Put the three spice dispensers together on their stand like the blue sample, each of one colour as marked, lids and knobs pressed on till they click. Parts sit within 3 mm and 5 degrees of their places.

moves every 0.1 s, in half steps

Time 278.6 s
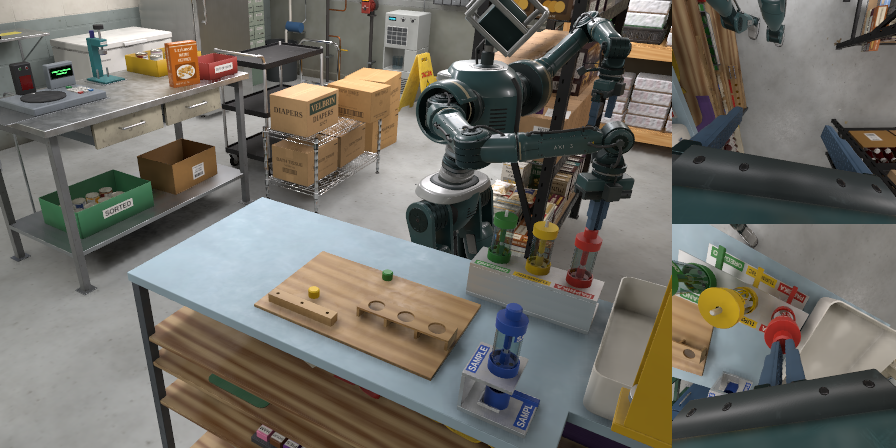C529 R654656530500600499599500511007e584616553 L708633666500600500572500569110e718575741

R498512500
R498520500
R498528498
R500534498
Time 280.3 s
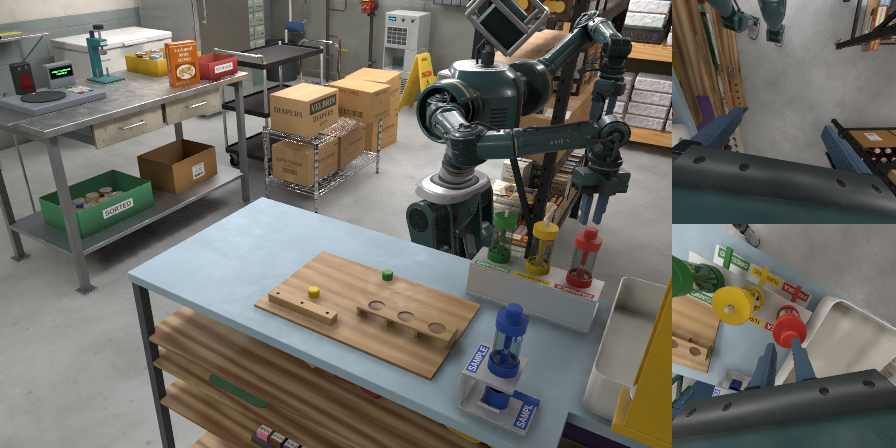C529 R649651530500600499599500511027e580614553 L708633666500600500572500569110e718574741

R404500508
R394518508
R394524508
R394528510502498502500
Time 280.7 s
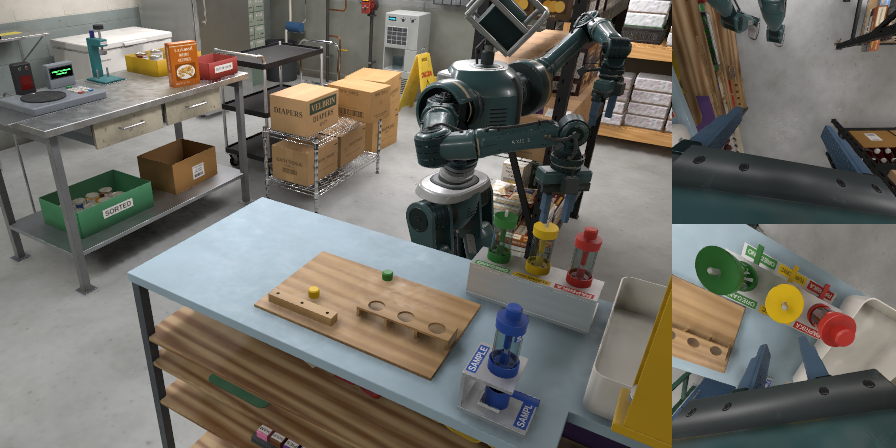C529 R628653532501600499599500511041e559616555 L708633666500600500572500569110e718574741

R394528510
R396528508
R396526508500500500500
R394526510
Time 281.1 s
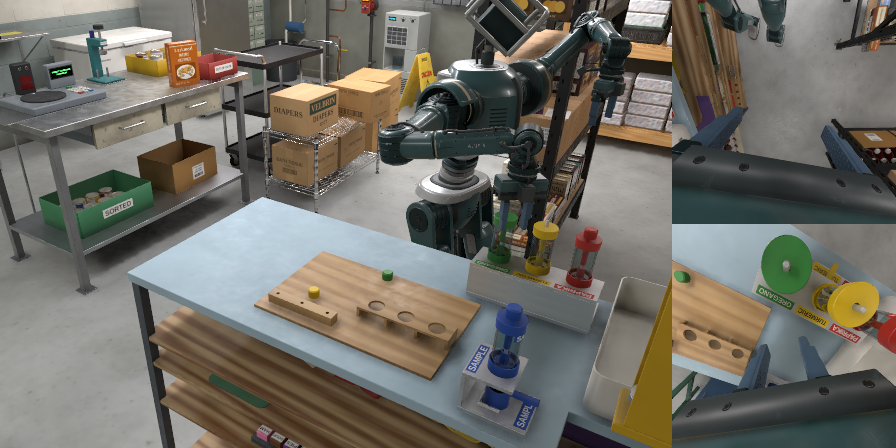C529 R605659534500600499599500512041e538618564 L708633666500600500572500569110e718574741

R394528510
R396528510
R396528510502498500500
R396528508e438498570
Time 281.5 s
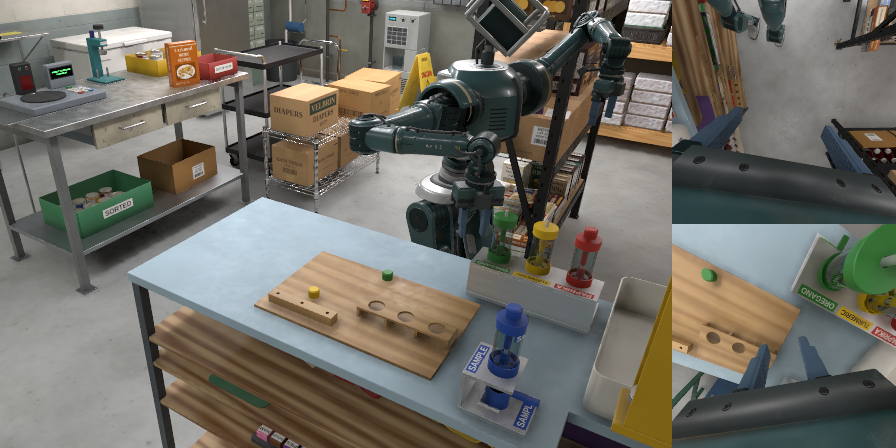C529 R582665536500600499599500512041e521616579 L708633666500600500572500569110e718574741

R398530508e444500571
R398534508e454500569
R398536508e460494568
R398538508
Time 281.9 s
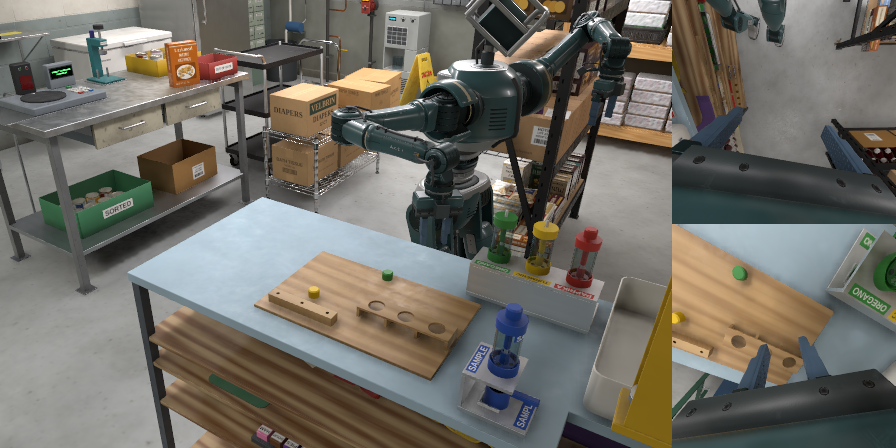C529 R560672538501600499599499512041e510616594 L708633666500600500572500569110e718574741

R400536510500498502500
R400536510
R400536508
R400538508
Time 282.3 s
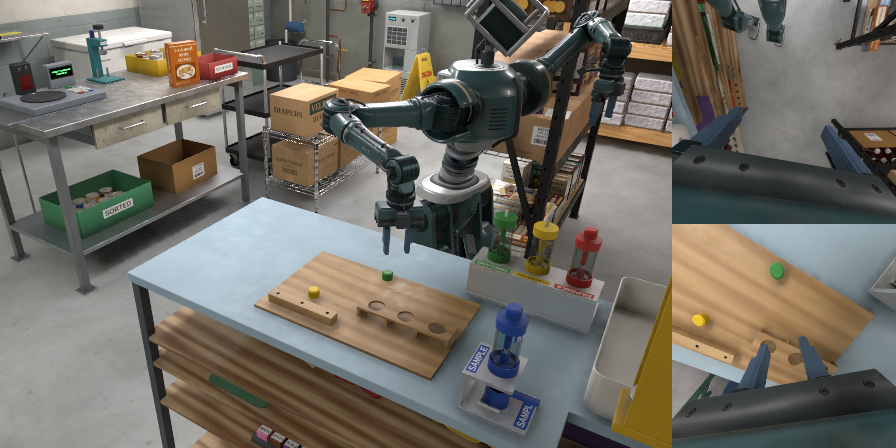C529 R538680540500600499599500513041e505614606 L708633666500600500572500569110e718574741

R398538508e488504541
R398538508e490510537
R400536508
R400536508500498500500
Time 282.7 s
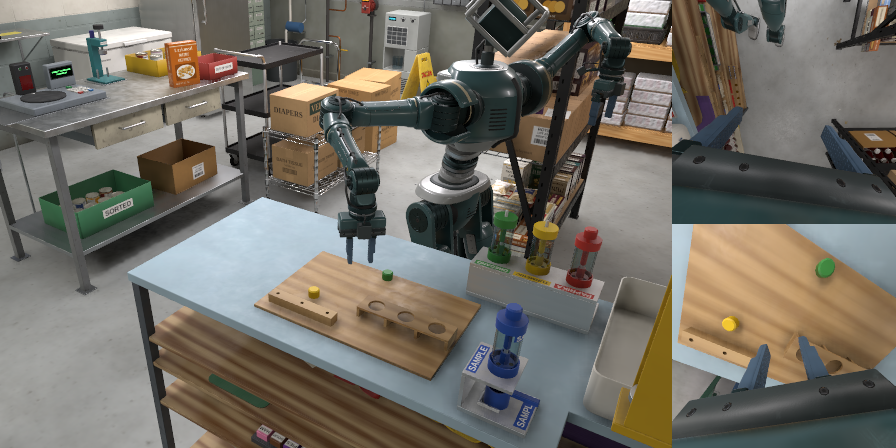C529 R516689542500600499599500513041e503615613 L708633666500600500572500569110e718575741

R400538508
R402540508
R408542507
R432546504
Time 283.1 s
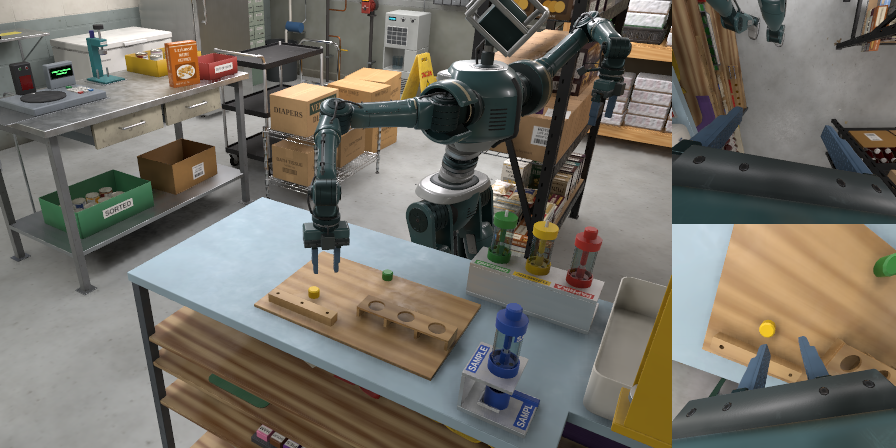C529 R495697544500600499599500514041e503618614 L708633666500600500572500569110e718575741

R460546502e502526492 Le500500498
R484530501
hold
R500500500
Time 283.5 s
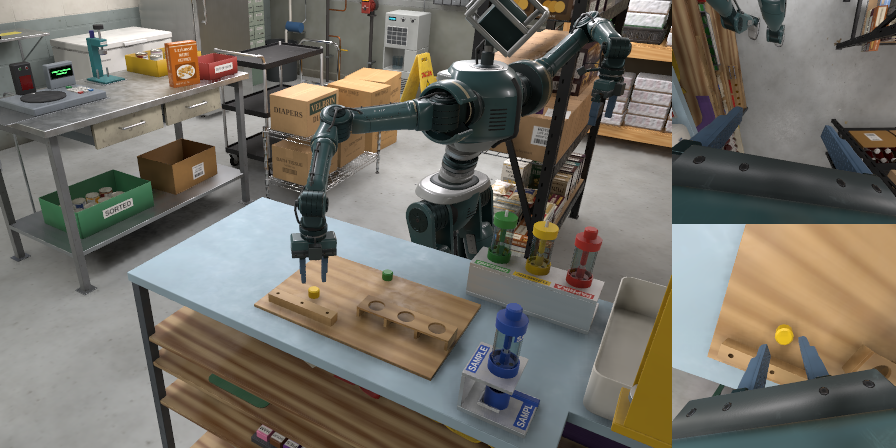C529 R489704544500600499599500514041e503621613 L708633666500600500572500569110e718575741

hold
R500504500
R500518500
R500534502
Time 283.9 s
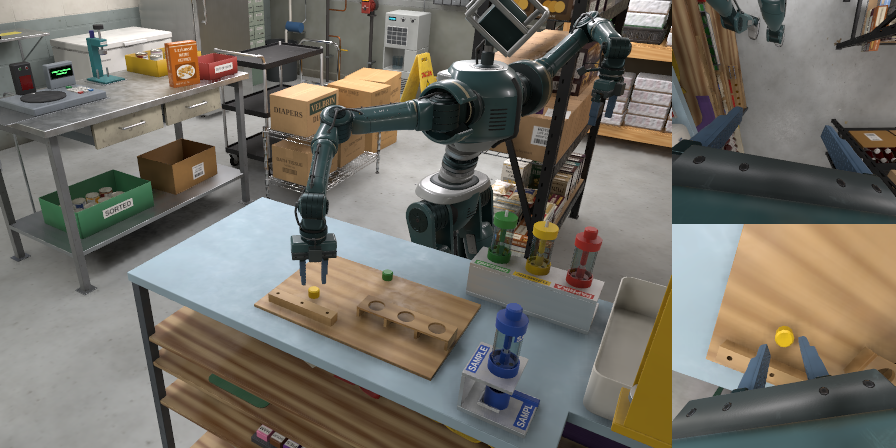C529 R489706544500600499599501514041e503622612 L708633666500600500572500569110e718575741

R500542500
R502542500
R500530500
R500516500
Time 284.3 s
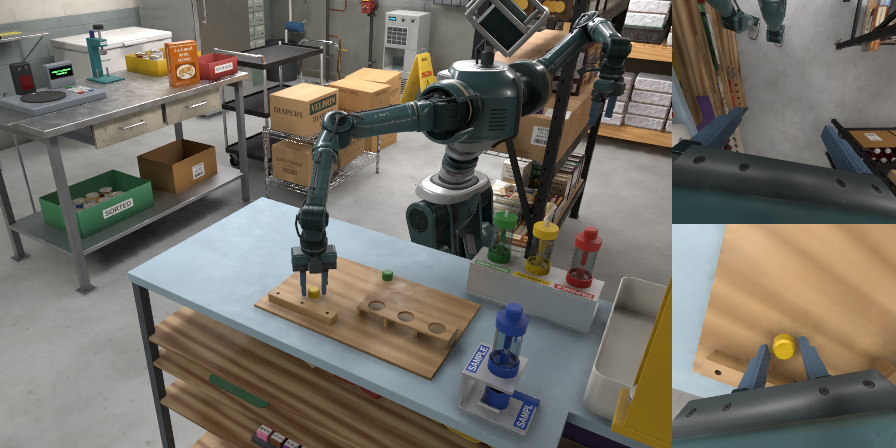C529 R490714544500600499599500514041e504625610 L708633666500600500572500569110e718575741

hold
hold
R500500500498500500460
R500500500
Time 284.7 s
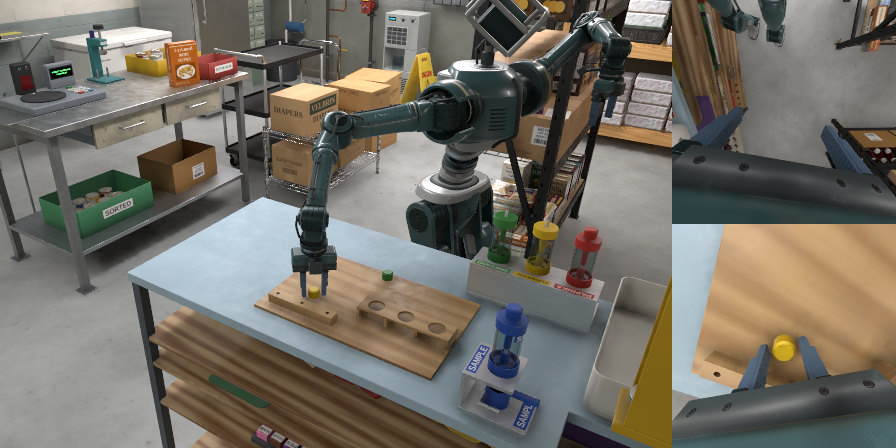C529 R489715544500600498599501514037e504625610 L708633666500600500572500569110e718575741

hold
hold
hold
hold
R502494500
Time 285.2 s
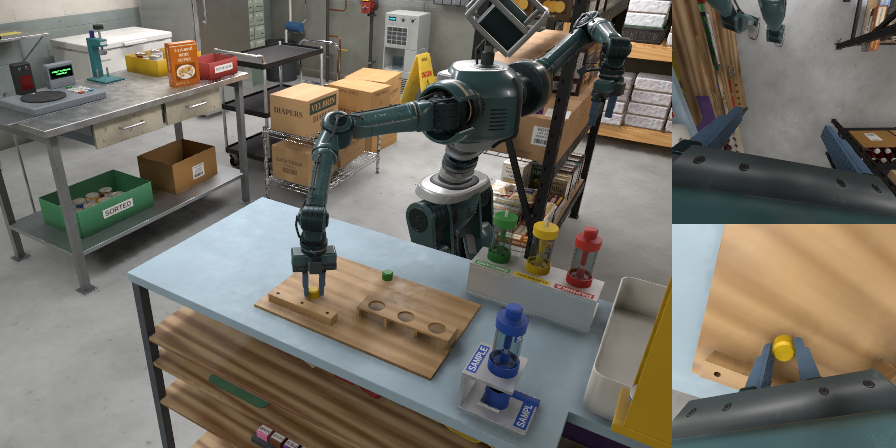C529 R490714544500600498599501514029e504625610 L708633666500600500572500569110e718575741

R512468499
R526440500
R554428503
R578430501
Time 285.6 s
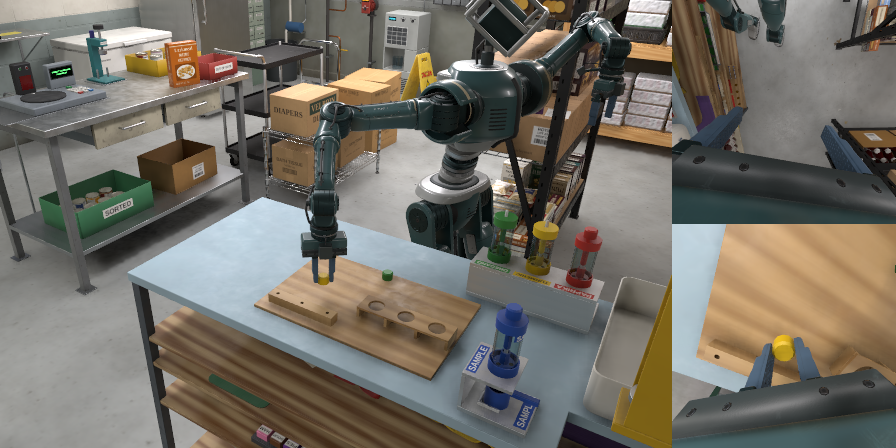C529 R498702544499600498599501514029e503620614 L708633666500600500572500569110e718575741

R594438500
R600446500e500482502
R602450500e502494494
R602450500
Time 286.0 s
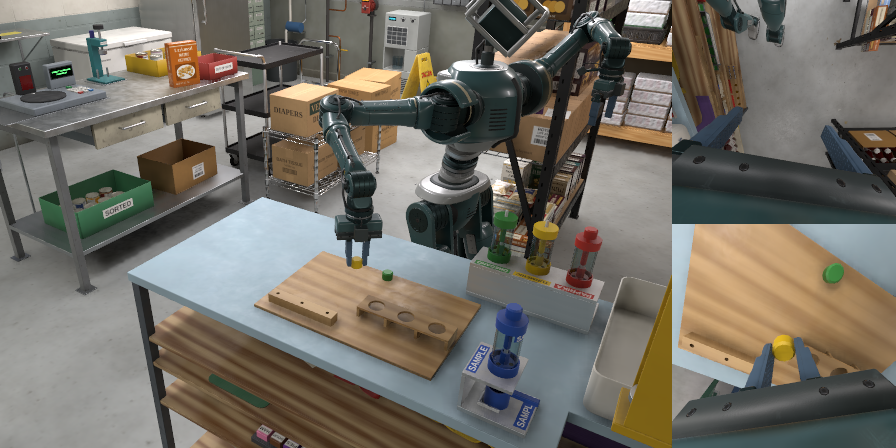C529 R520690544499600498599501514029e503615615 L708633666500600500572500569110e718575741

R602448498
R602450498
R600450500
R600450500
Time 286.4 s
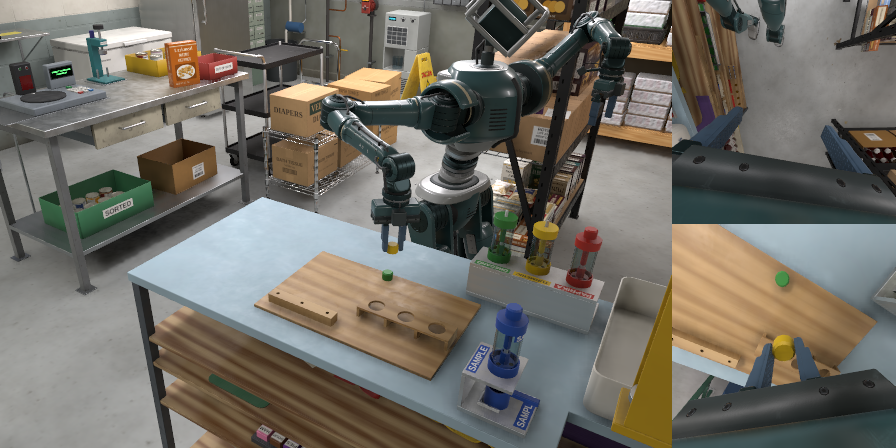C529 R542679544499600498599501514029e504613610 L708633666500600500572500569110e718575741

R602450500
R602452498e521510441
R604454498e528512432
R606456498e534512426
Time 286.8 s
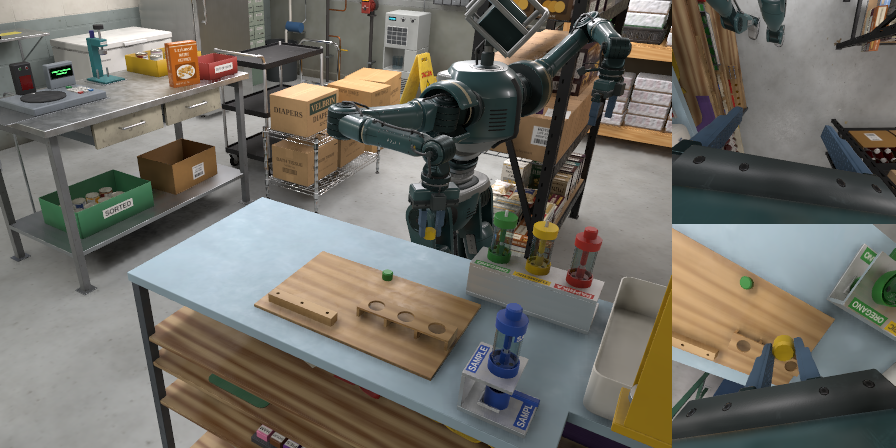C529 R564668544500600499599500514029e509615597 L708633666500600500572500569110e717575741

R606458500
R606458498
R606462500500502500500
R606462500
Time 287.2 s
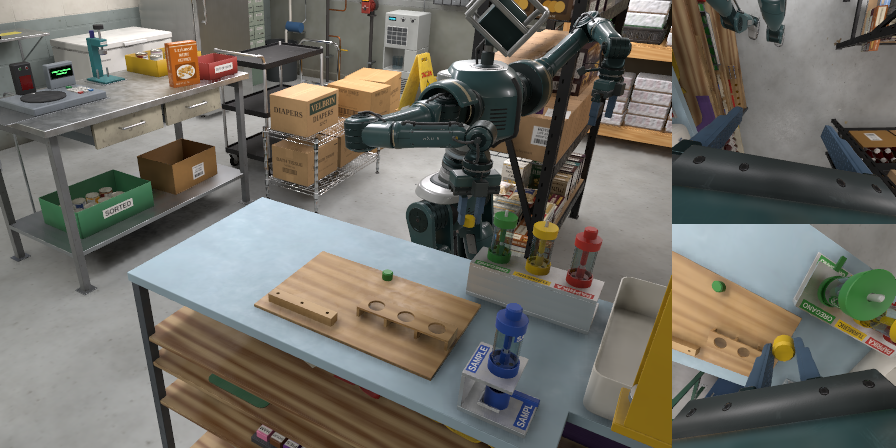C529 R587659544500600499599500513029e520617580 L708633666500600500572500569110e718575741

R606460498
R606460498
R606460498
R608460500
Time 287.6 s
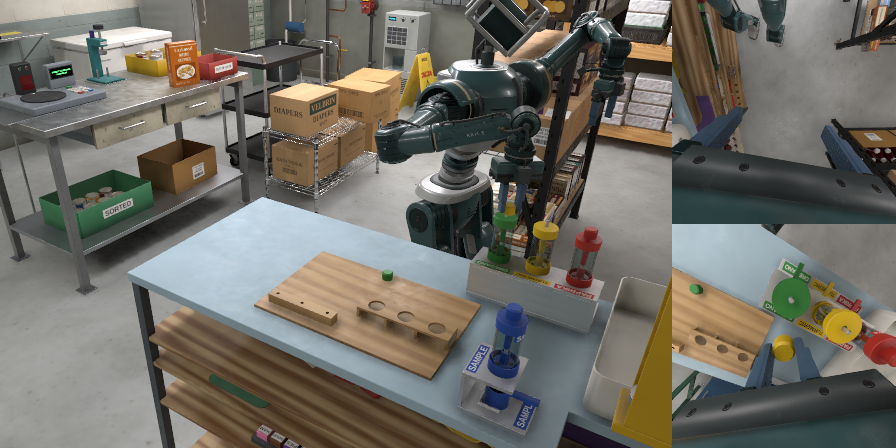C529 R610651543500600499599500513029e539617564 L708633666500600500572500569110e718575741

R608460500e599486452
R602468500
R580492499
R556516499
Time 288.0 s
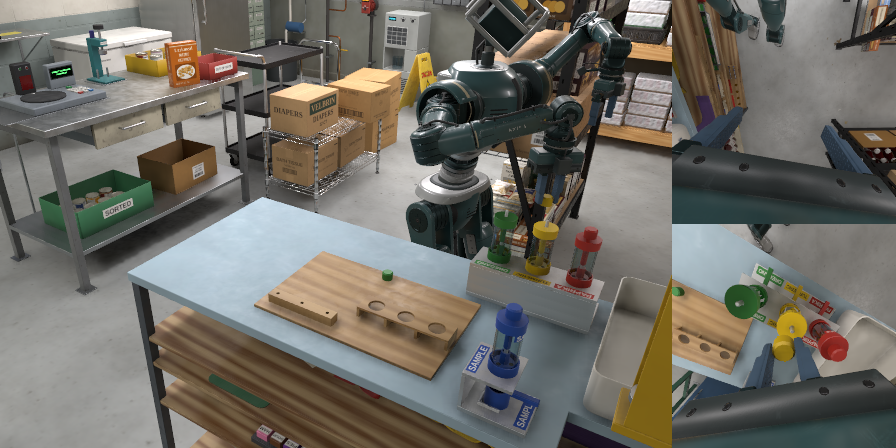C529 R630646543499600500599501513029e559615555 L708633666500600500572500569110e717575741

R526518498
R508508500
R500500500500500498500
hold
